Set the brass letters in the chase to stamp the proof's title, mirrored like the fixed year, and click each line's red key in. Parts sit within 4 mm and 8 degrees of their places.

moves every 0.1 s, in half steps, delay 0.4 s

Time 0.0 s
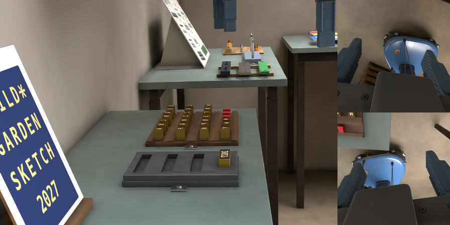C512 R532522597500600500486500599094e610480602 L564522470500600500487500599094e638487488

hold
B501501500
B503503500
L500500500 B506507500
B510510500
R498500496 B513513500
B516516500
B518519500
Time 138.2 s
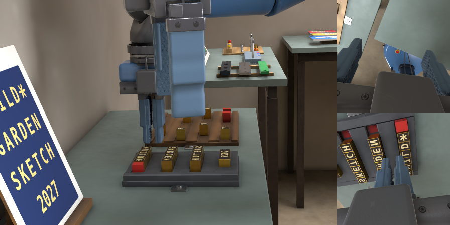C512 R490557478500600501401500513016e563490502 L498522380500600500486500599094e572487398

R552500597
R552500597
R552500597
R550500594
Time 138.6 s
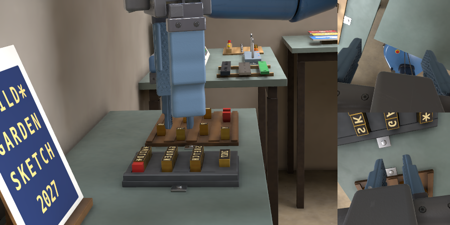C512 R501557499499600500401499513028e579495512 L498522380500600500486500599094e572487398

R550500594
R548502594500500498500
R547504590
R543506582
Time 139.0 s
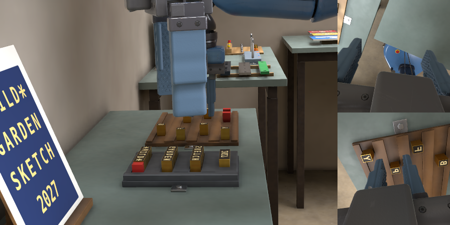C512 R513557521499600500401499513028e591497515 L498522380500600500486500599094e572487398

R533514563
R521520542
R508514521
R502506506
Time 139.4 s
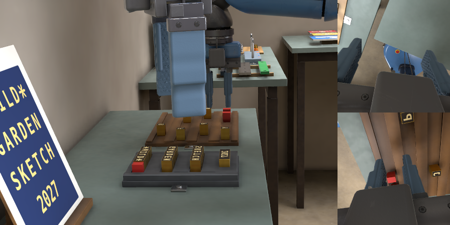C512 R523558541500600499401500513028e598498515 L498522380500600500486500599094e572487398

hold
hold
R500510500
R498520500
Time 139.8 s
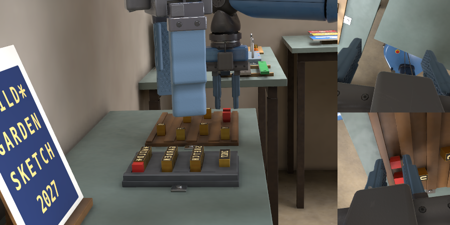C512 R527561549500600500401500513028e599498515 L498522380500600500486500599094e572487398

R498520500
R500514500500500500472
R500508500
R500506500
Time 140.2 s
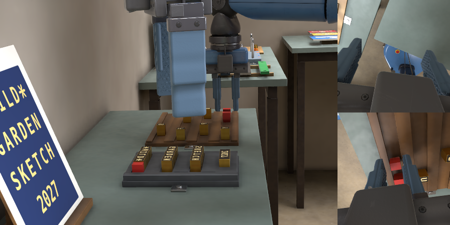C512 R527563549500600500401500513028e599498515 L498522380500600500486500599094e572487398

hold
hold
hold
hold
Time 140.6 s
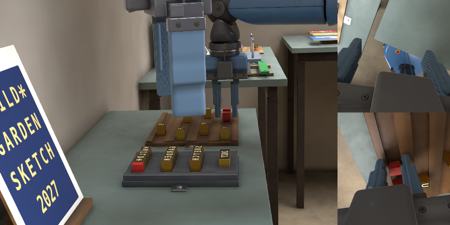C512 R527566549500600500401500513019e598498515 L498522380500600500486500599094e572487398

hold
R500478500
R498456496
R488450471
R478454444
R470472421
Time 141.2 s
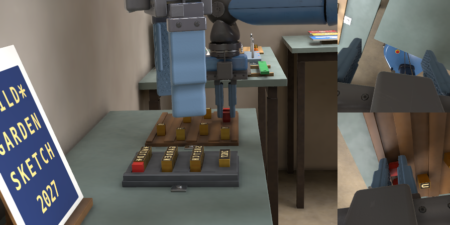C512 R527565549500600500401500513016e598498515 L498522380500600500486500599094e572487398

R463490407
R460498400
R460500398
R460502398
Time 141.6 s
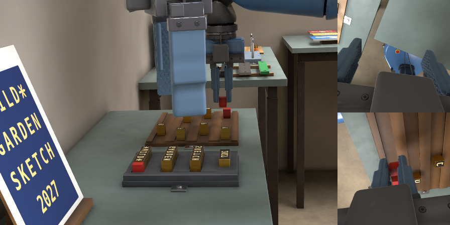C512 R523555540500600500401500513016e599498515 L498522380500600500486500599094e572487398

R460500400
R460500400
R460500398
R460500398
